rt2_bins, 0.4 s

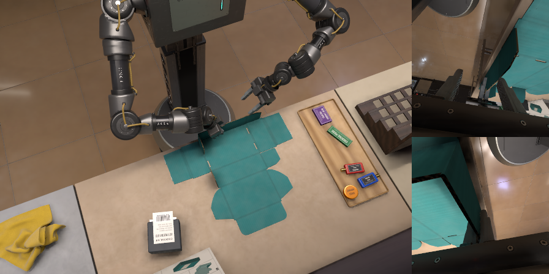R 388 -16 888, 3 43 -90, -100 1 -2, 3. L 349 126 948, 0 -63 -78, 100 -1 1, 64. Base. Camera 933 -322 2251, -36 16 -92, 39 92 1

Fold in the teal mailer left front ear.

0 128 128 128 128 128 128 255 125 156 90 90 128 128 106 128 128 128
